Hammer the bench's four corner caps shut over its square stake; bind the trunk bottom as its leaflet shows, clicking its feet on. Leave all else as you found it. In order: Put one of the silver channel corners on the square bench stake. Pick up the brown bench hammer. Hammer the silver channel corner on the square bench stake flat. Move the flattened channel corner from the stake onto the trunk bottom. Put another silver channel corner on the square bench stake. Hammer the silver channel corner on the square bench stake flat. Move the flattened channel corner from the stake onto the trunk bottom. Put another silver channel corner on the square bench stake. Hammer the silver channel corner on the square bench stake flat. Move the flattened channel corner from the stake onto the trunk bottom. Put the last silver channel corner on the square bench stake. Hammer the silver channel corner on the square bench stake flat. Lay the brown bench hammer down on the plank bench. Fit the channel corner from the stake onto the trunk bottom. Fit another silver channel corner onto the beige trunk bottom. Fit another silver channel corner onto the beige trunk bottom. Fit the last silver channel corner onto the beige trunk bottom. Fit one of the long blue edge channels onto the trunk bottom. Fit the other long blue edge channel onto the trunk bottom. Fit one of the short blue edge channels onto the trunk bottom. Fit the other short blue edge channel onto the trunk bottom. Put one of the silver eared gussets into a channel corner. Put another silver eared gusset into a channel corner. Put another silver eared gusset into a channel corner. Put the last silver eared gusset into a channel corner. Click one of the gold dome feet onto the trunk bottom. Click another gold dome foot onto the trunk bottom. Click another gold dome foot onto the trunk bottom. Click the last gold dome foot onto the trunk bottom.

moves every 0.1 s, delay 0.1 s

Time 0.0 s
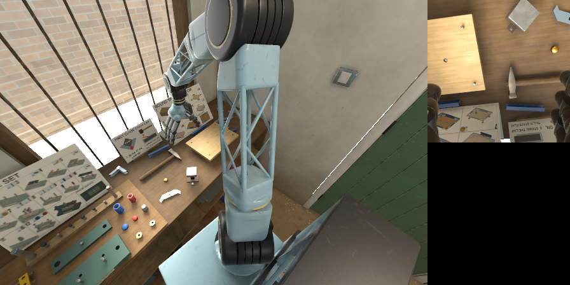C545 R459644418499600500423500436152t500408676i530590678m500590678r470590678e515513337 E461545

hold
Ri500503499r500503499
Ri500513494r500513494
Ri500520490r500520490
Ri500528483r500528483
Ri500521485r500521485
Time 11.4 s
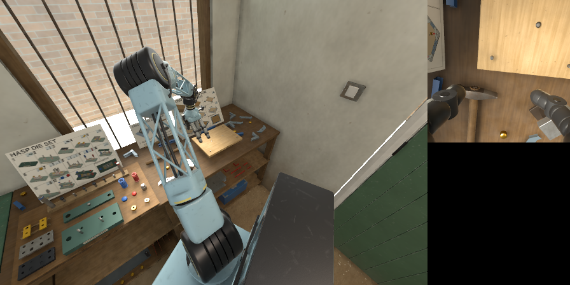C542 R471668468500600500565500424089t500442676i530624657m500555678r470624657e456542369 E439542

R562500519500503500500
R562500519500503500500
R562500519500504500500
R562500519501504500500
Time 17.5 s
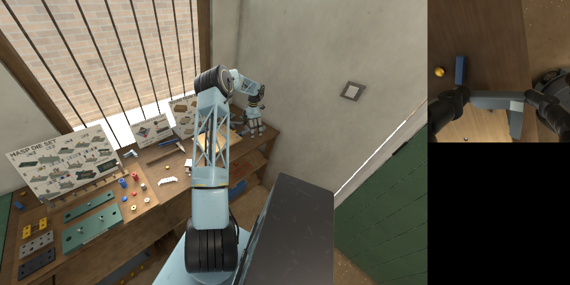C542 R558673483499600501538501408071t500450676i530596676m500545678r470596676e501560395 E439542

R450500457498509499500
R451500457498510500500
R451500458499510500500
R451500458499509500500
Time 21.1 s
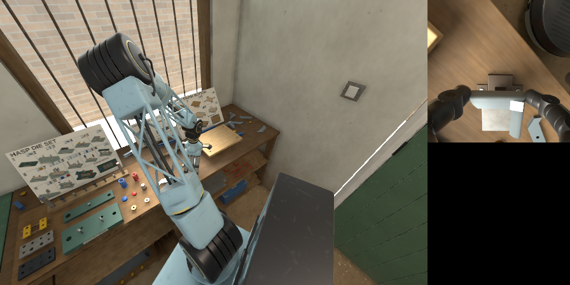C542 R471689417498600499486499401071t500451676i530596676m500545678r470596676e447531349 E439542

Rt500501500m500499500
Rt500499500m500501500
R500500500
Rt500499500
Rt500499500m500501500
Rt500495500m500504500
Rt500492500i500513493m500508500r500513493
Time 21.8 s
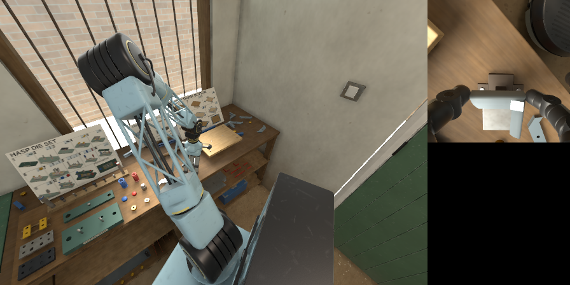C542 R471689417498600499486499401075t500449676i530596676m500547678r470596676e447531349 E439542

R500497500t500493500i500520489r500520489
R500490500t500497500i500520488m500504500r500520488
R500484500t500501500i500515489r500515489
R500482500t500501500i500509493e495495486
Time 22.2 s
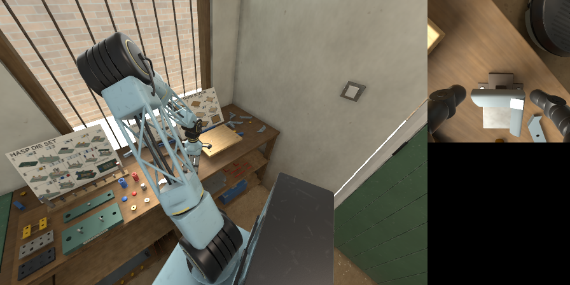C542 R471688417498600499486499401088t500443676i530614666m500554678r470614666e447530348 E439542

R501485500i500506494r500506494e490498487
R500492500r500504496
Ri500503497
Ri500503497
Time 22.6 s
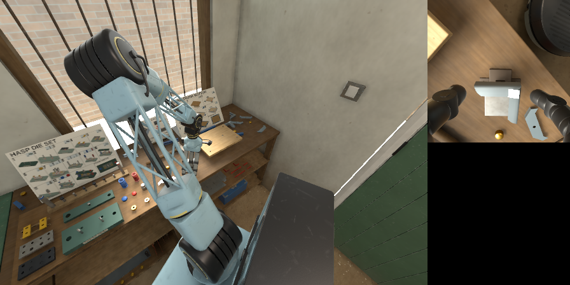C542 R471682417497600499486499401088t500443676i530620661m500554678r470623658e446529343 E439542

Ri500503497
R500499500t500499501i500502499m500501501r500500501
Rt500492503i500498501m500508502r500493506
Rt500480503i500490507m500518502r500481514
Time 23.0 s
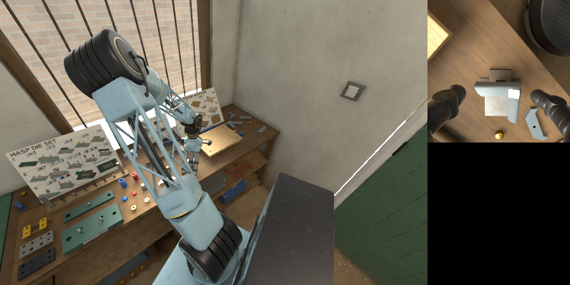C542 R471682417498600499486499401093t500441677i530619662m500557679r470623658e445529343 E439542

Rt500471501i500478514m500530500r500473517
Rt500474498i500474514m500523499r500474514
Rt500485498r500483509
Rt500491498m500508498
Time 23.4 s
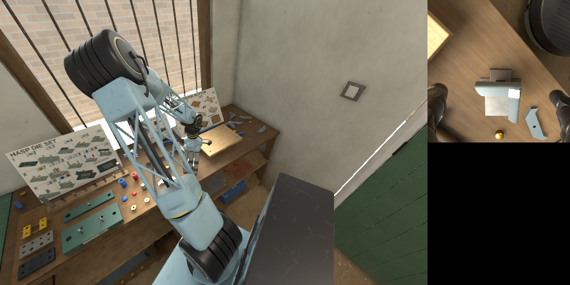C542 R471682417498600499486499401147t500414678i530596676m500584679r470596675e445529343 E439542

Rt500494498m500506499
Rt500497499
R498497501500499500500t500501499i500496500m500496500r500497500
R493490502500498500500t500506500i500493500m500491500r500493500
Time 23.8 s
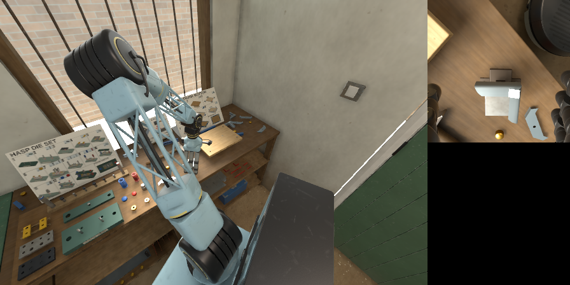C542 R471682417498600499486499401152t500408676i530590678m500591678r470591678e445529343 E439542

R486485505500496500500t500509500i500491500m500489500r500491500
R478489508501494499500t500510499i500490500m500490499r500490499
R471495511500492499500t500509499i500490500m500490499r500490499
R468499511500491500500t500508500i500490500m500490500r500490500
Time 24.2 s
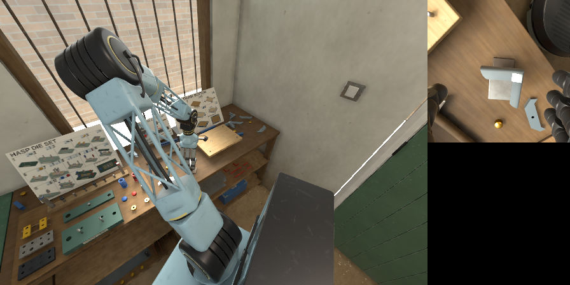C542 R464677420498600500492500400135t500419676i530578678m500576678r470578678e444528340 E439542

R469499512500490500500t500507500i500490500m500490500r500490500
R470499512500489500500t500507500i500489500m500490500r500490500
R468500511500488500500t500507500i500489500m500489500r500489500
R468500511501488500500t500508500i500489500m500489500r500489500
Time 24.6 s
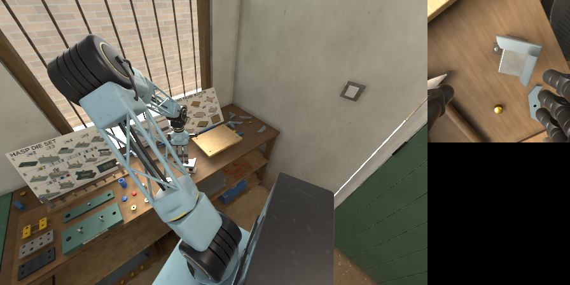C542 R449677425499600499510499400111t500428676i530563678m500562678r470564678e438531340 E439542

R469500512501488500500t500508499i500489500m500489500r500489500
R469500512500488500500t500509499i500488500m500489500r500489500
R469501511500487500500t500510500i500488500m500488500r500488500
R469500511501487500500t500510500i500488500m500488500r500488500
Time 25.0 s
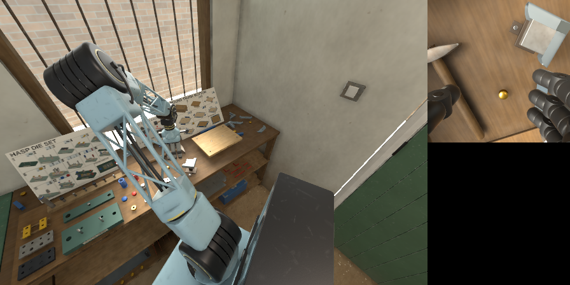C542 R438677429500600499525499403091t500436676i530551678m500550678r470552678e435534340 E439542

R468500511501488501500t500511500i500489500m500488500r500488500
R468500512500488500500t500510500i500489500m500489500r500489500
R469501512500488500500t500510500i500495500m500495500r500495500
R469503511501489500500t500510500i500495500m500496500r500495500
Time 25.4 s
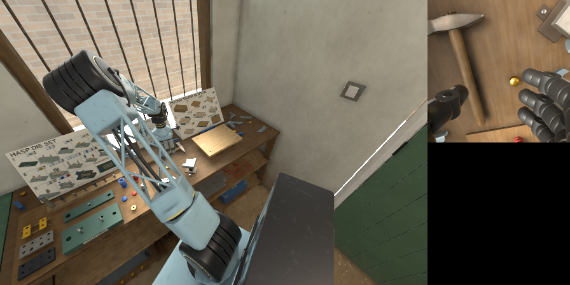C542 R425677433500600499542499409066t500448676i530538678m500537678r470538678e430538342 E439542

R470505511501490501500t500511500i500496500r500496500
R470508511500490501500t500512500m500498500r500496500
R473513510500491500500t500502500m500498500r500498500
R478520508501492500500t500501500m500499500
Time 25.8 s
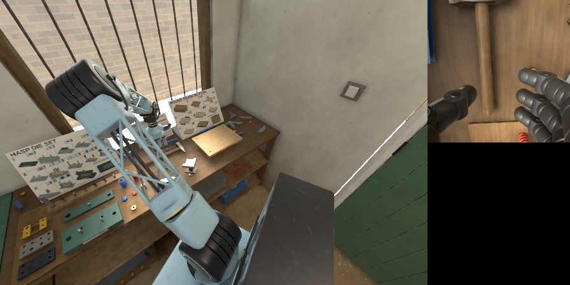C542 R412679438500600499555499416051t500460676i530534678m500534678r470534678e426543344 E439542

R485525505501495501500t500502500
R493525503t500501500
R498521501500499501500t500504500i500498500m500498500r500498500
R500511500t500502500i500501500m500500501r500499500
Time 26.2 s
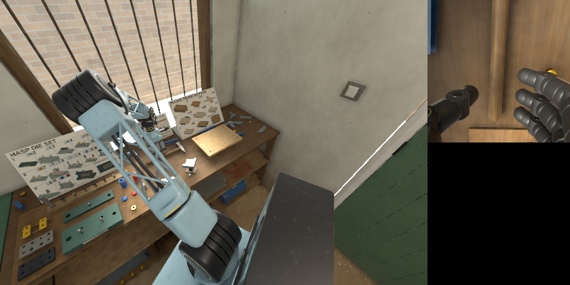C542 R407690440500600500560500420049t500461676i530533678m500533678r470534678e422551349 E439542

Ri500499500m500499500
Rt500503500i500501500m500501500r500501500
hold
R500504500i500499500m500499500r500499500
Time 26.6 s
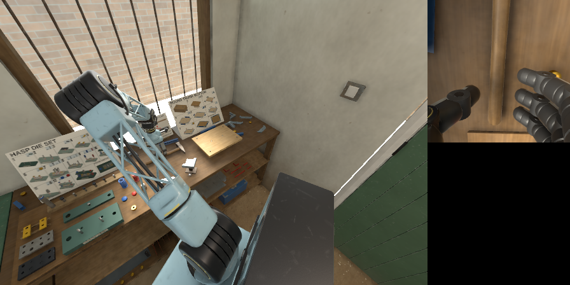C542 R407691440500600500560500420047t500463676i530533678m500533678r470533678e422551350 E439542

R499515500t500502500i500498500r500498500
R498523500i500499500m500499500r500499500
R498524501
R500519500
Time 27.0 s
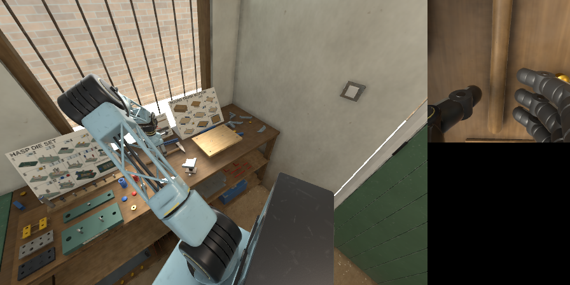C542 R406697440500600500560500420044t500465676i530532678m500532678r470532678e420554352 E439542

R500516500
R500512500
hold
hold
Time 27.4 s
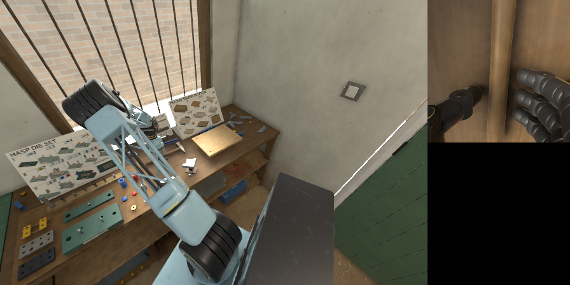C542 R406704440500600500560500420044t500465676i530532678m500532678r470532678e419558354 E439542

hold
Rt500503500i500497500m500497500r500497500
Rt500507500i500494500m500493500r500494500
R500500500t500510500i500491500m500490500r500491500
Rt500505500i500495500m500495500r500495500
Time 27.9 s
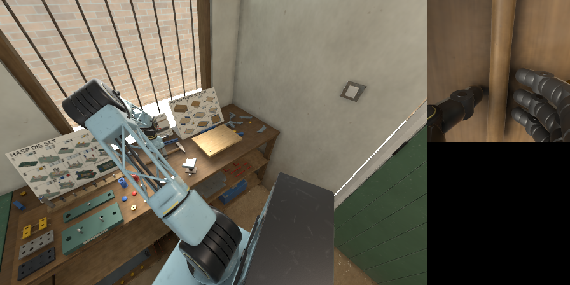C542 R406703440500600500560500420039t500468676i530529678m500529678r470530678e419558354 E439542

Rt500505500i500495500m500495500r500495500
Rt500503500i500499500m500498500r500499500
Rt500509497i500496499m500495499r500495499
Rt500502500i500498500m500499500r500498500
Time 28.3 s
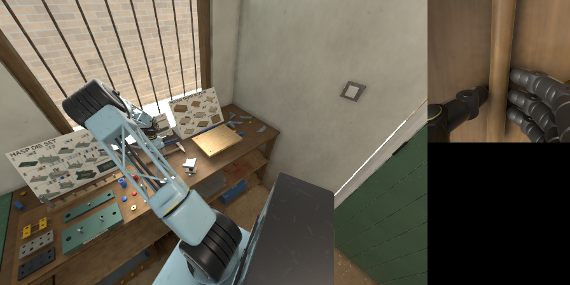C542 R406704440500600500560500420024t500475676i530523678m500522678r470523678e419558354 E439542

Rt500504499m500497499
Rt500508497i500496499m500495498r500496499
Rt500511496i500495498m500493498r500494498
Rt500509496m500494498r500495498
Rt500509498i500496499
hold
Rt500509497
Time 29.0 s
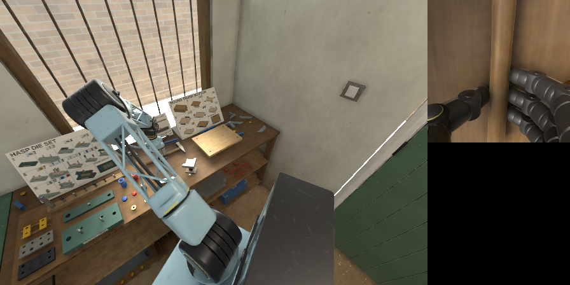C542 R406704440500600500560500420021t500477675i530521678m500521678r470521678e419558354 E439542

R501495500t500508497m500495499r500496499
R502484501t500507498i500497499
R504474503t500506498m500496499r500497499
R507468505
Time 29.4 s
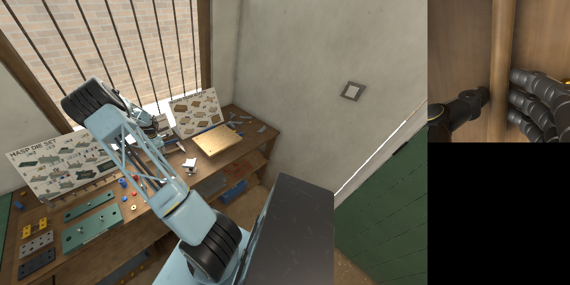C542 R407698440499600500560500420021t500477676i530521678m500521678r470522678e420555353 E439542

R509466507t500505498i500498499e512483494
R511466508r500498500e513484496
R513468510r500499500e512485497
R516470511t500504499e512488499
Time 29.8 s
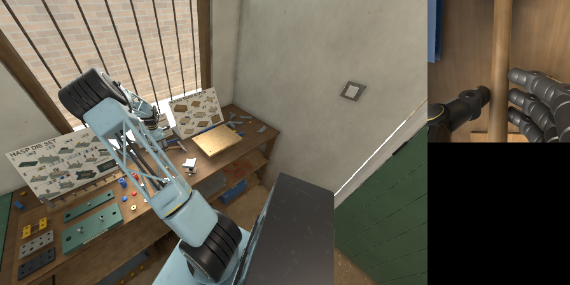C542 R411684444499600500560501420021t500478675i530520677m500522678r470520677e425548351 E439542

R518471513e512489500
R519473514e513491502
R520475515e513492504
R523478517t500503499e513494506
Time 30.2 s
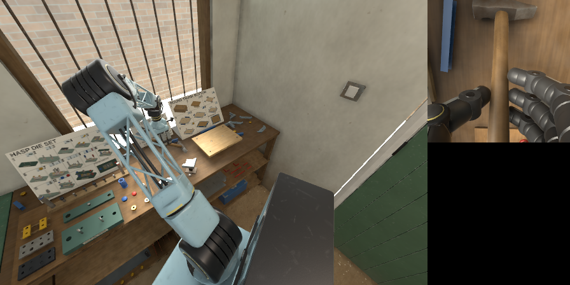C542 R418674449499600500560501420022t500478675i530520677m500522678r470520677e429545351 E439542

R524480517e512496508
R525483519e513498510
R525486518t500502499e512499511
R524489517e511500511
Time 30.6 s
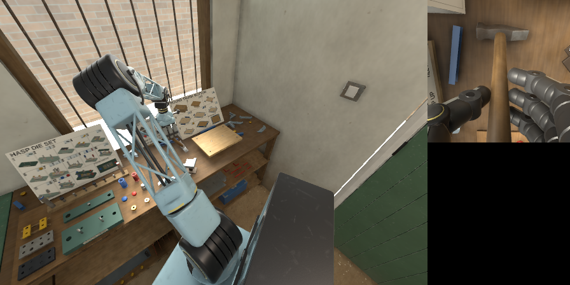C542 R429666457500600500560500420022t500478675i530520677m500522678r470520677e436542355 E439542

R521492515e509501510
R519496514t500504499e508502510
R518497513t500505499i500499500m500494499r500499500e508503510
R519498513e508503510
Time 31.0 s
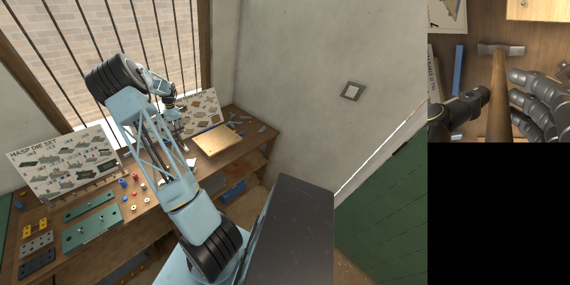C542 R436664463499600500560500420022t500477675i530520677m500522678r470520677e439543359 E439542

R518499513e507504510
R517501513t500503499m500495498e507504511
R513502510t500501500i500501501r500501501
R508501505m500496499
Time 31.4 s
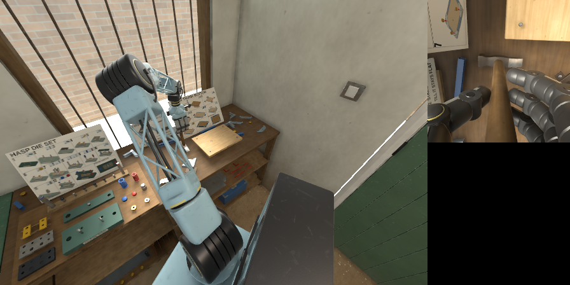C542 R444663468500600500560500420021t500478675i530519677m500522678r470519677e442545364 E439542

Rt500501500r500502500
Rt500501500i500501500
Rt500505498i500498499m500494498r500499499
Rt500514495i500494498m500490497r500494498
Rt500523490i500489496m500485495r500489496
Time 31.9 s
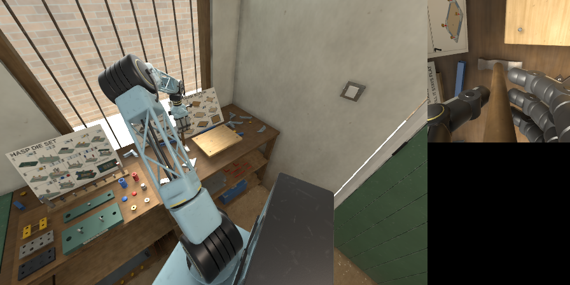C542 R445663469500600500560500420021t500477676i530519677m500522678r470520677e443545364 E439542

Rt500524489i500489496m500483494r500489496
Ri500492497m500480493r500492497
Rt500520491m500477492r500495499
Ri500498500m500476492
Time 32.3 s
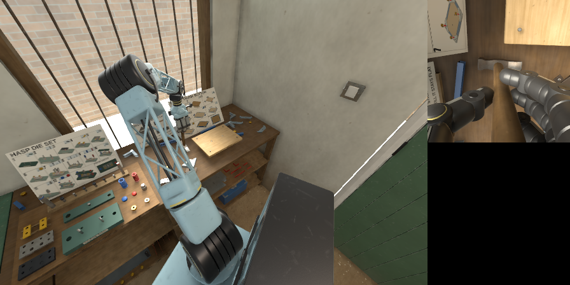C542 R445663469500600500560500420019t500483674i530508673m500525679r470508673e443545364 E439542

Rm500475492
Ri500499500
R500498500
R500492500
R500487500
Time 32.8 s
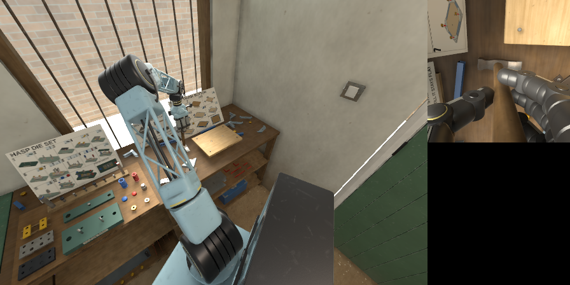C542 R445663469500600500560500420019t500484674i530507673m500526679r470506673e443545364 E439542

R500483500t500518492i500499500m500472490r500499500
R500479500
R500473500
R500467500
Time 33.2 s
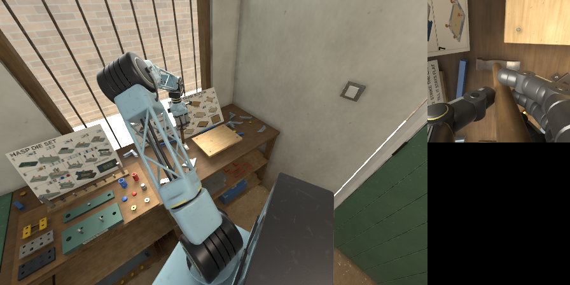C542 R444658469500600500560500420019t500485674i530506673m500527680r470506673e444543362 E439542

R500465499t500518492i500499500m500470489r500499500
R500466499
R500468499500498500500
R500470498500492500500
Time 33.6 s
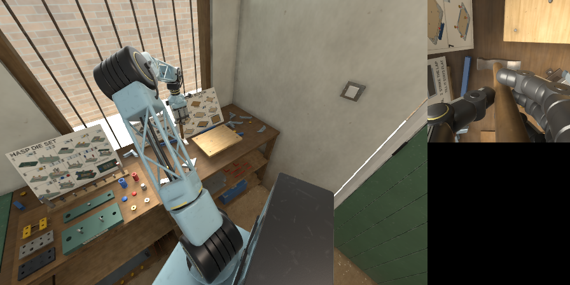C542 R444645469500600500560500420019t500484674i530505673m500526680r470505673e446539359 E439542

R499474498500482500500
R499476498500474500500
R499477498500468500500
R499478498500465500500
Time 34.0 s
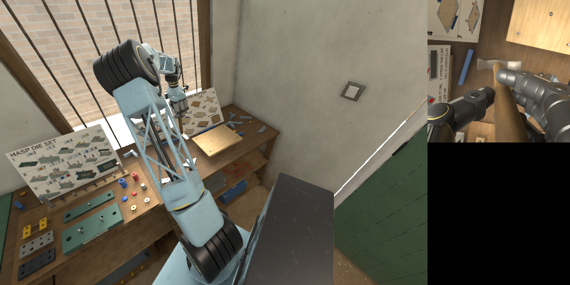C542 R444634468500600500577500436019t500484674i530505673m500526680r470505673e449535356 E439542

R498479497499464500500
R499480497499464500500t500518492i500499500m500469488r500499500
R498481497500464501500
R499481496500464501500
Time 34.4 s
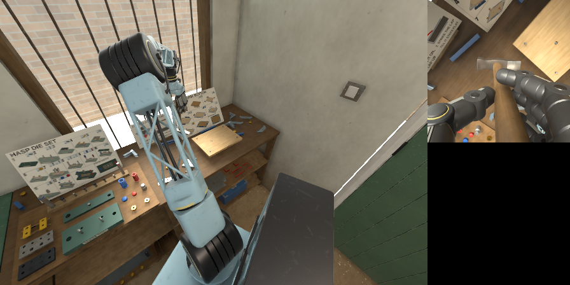C542 R444626467500600500598500482019t500484674i530505673m500526680r470505673e455531355 E439542

R498481495500464500500
R497482495500464500500
R497483494499464501500
R497483494499464501500
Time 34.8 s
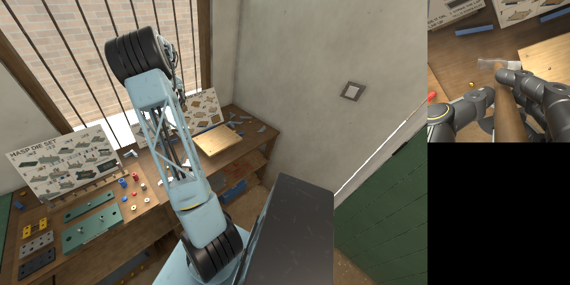C542 R443619465500600500594500533019t500484675i530504673m500526680r470504673e461527353 E439542

R497484493500464500500
R495486491500464500500
R494487489500464500500
R493490487499464501500t500518492i500499500m500468487
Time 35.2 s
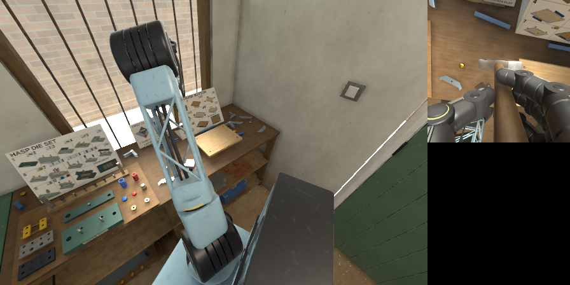C542 R441614462500600500565500576019t500484675i530504673m500526680r470504673e465524351 E439542

R492493485499464500500
R492495484499464500500
R492497483499464500500
R491497482500465501500
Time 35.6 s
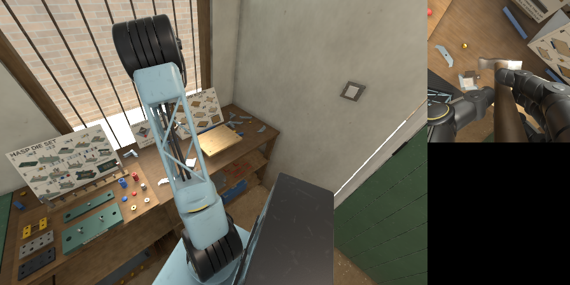C542 R438611457500600500519500598019t500484675i530503673m500526680r470504673e469521347 E439542

R491498482500468501500
R491497483500473500500
R493498487499479500500
R495498491499486500500
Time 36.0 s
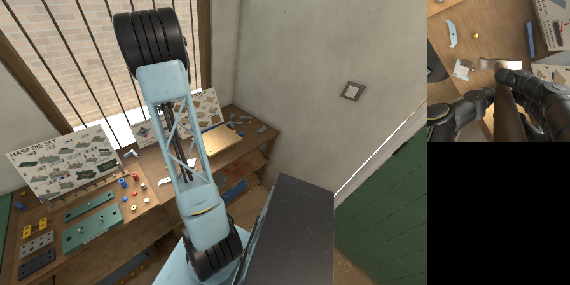C542 R435611449500600500473500596019t500484675i530503673m500526680r470504673e472518343 E439542

R498498495
hold
R500498500500500500500
hold
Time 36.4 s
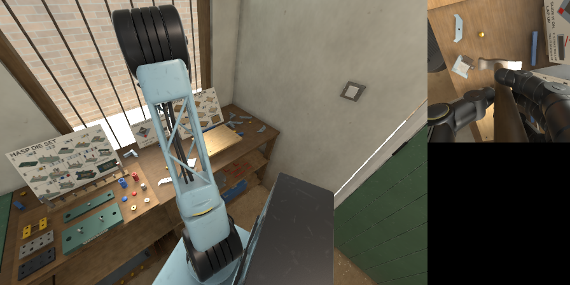C542 R433611447500600500461500592019t500484675i530503673m500526680r470504673e473517341 E439542

hold
R500499499t500518493m500467486
R500505499e502507499
R500513499e502515499
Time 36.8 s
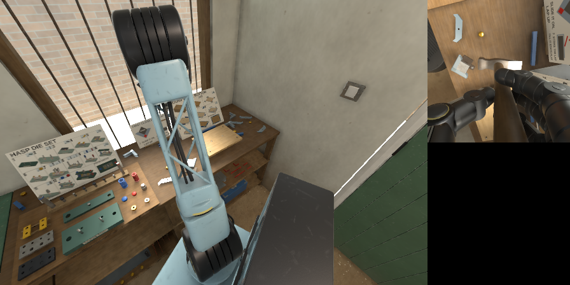C542 R433611447500600500461500592019t500484675i530503673m500526680r470504673e473517341 E439542

R500517500e501520499
R500513500e500517499
R500506500t500519492i500499500m500466486r500499500e500509500
hold
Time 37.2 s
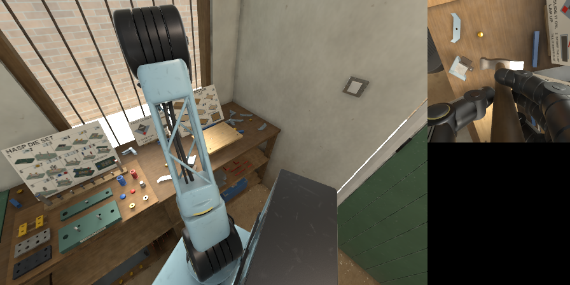C542 R433611447500600500461500592019t500484676i530503673m500526680r470504673e473517341 E439542

hold
hold
hold
R500509499
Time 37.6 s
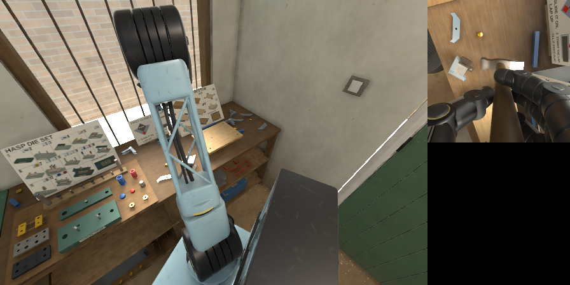C542 R433611447500600500461500592019t500484676i530502673m500526680r470503673e473517342 E439542

R500520499
R500527499
R500526499500499499500
R501526499
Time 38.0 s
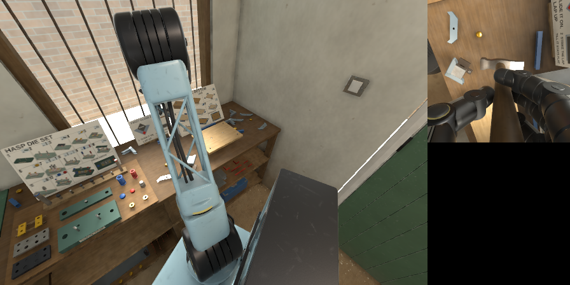C542 R433621447500600499461501592019t500484676i530502673m500526680r470503673e472518344 E439542

R500527499
R501527500500500500500
R501527499
R500527499
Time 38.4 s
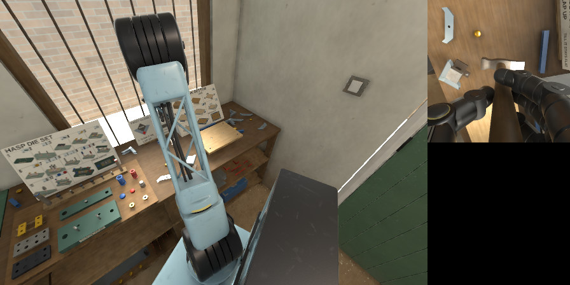C542 R433632447501600499460501592019t500484676i530502673m500526680r470503673e470520346 E439542

R500527499
R500526499500499499500
R500526499
R500525500m500465485r500499500
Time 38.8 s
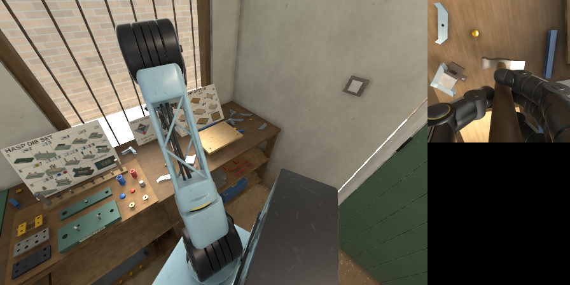C542 R433646447502600499460502591019t500484676i530502673m500526680r470503673e467524351 E439542

R501521500
R501515500500500500500
R500512499
R500510499
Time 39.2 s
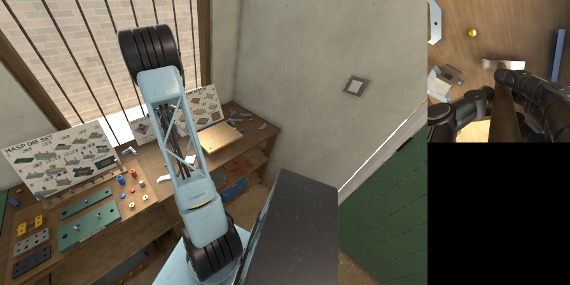C542 R434654447502600498460502591019t500484676i530502673m500525680r470502673e466526354 E439542

R500508499
R500504499
R500505500t500514495m500479493
R500505500t500505499m500490498
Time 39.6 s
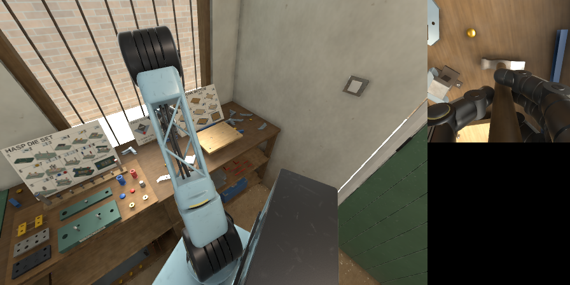C542 R433655447502600499460502591019t500484676i530502673m500526680r470502673e465526355 E439542

Rt500499500m500500501
Ri500501500m500501500r500501500
Rt500499499i500502500r500502500
Rm500500499
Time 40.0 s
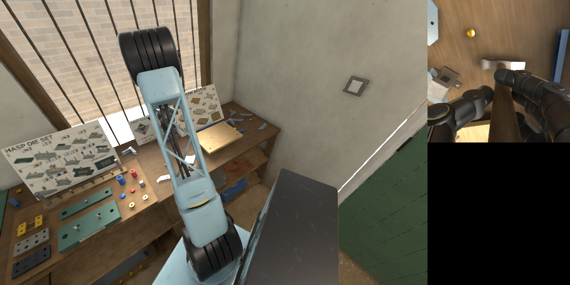C542 R434656447502600499460502591023t500482677i530503673m500528681r470502673e465527355 E439542

Rt500497499i500504500m500502499r500504500
Rt500493499i500512502m500505498r500512502
Rt500489500i500518504m500506499r500518504
Rt500486500i500520504m500507499r500520504
Rt500488500i500518503m500508500r500518503
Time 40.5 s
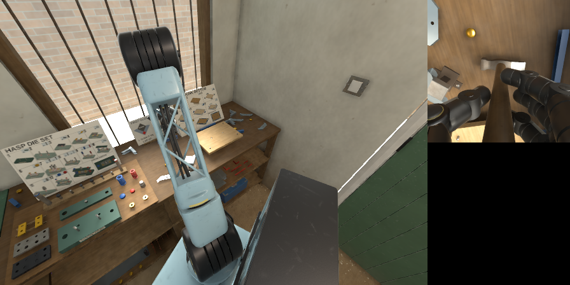C542 R434657447502600499460502591036t500473676i530517676m500532679r470517676e465527355 E439542

Ri500514502m500507500r500514502
Rm500503500r500509501
hold
Ri500502500m500498500
